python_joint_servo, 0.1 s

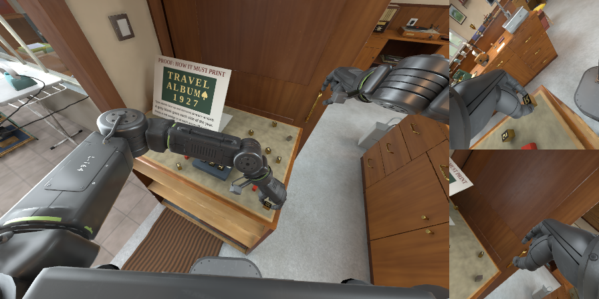R joints 125 72 -110 127 48 -60 68, 541 -268 313, 47 0 -88, 88 0 47, 19, tips 12 17 104, 12 61 105, 6 36 63, -9 34 55, -18 32 50. L joints 84 12 -100 109 96 -47 -26, 308 -126 69, 1 0 -100, 46 89 0, 9, tips 12 -24 104, 13 -53 105, 5 -37 56, -8 -33 50, -18 -33 46. Torso joints 733. Base. Camera 131 1 539, 65 3 -76, 5 -100 0
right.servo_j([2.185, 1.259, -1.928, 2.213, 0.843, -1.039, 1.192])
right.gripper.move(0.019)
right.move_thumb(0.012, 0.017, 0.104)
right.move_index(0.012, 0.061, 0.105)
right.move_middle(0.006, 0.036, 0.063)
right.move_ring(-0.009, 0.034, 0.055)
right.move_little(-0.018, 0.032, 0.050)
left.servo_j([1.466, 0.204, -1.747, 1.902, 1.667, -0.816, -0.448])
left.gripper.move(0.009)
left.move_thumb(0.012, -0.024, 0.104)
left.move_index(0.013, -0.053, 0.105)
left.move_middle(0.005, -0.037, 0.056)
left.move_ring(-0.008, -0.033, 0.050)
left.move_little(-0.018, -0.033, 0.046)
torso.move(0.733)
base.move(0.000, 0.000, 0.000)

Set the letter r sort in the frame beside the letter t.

right.servo_j([2.194, 1.255, -1.924, 2.208, 0.857, -1.043, 1.184])
right.move_little(-0.018, 0.033, 0.050)
left.servo_j([1.536, 0.263, -1.768, 1.985, 1.553, -0.745, -0.161])
left.gripper.move(0.000)
left.move_thumb(0.014, -0.038, 0.100)
left.move_index(0.015, -0.040, 0.101)
left.move_middle(0.005, -0.037, 0.054)
left.move_ring(-0.008, -0.033, 0.049)
left.move_little(-0.017, -0.033, 0.044)
torso.move(0.729)
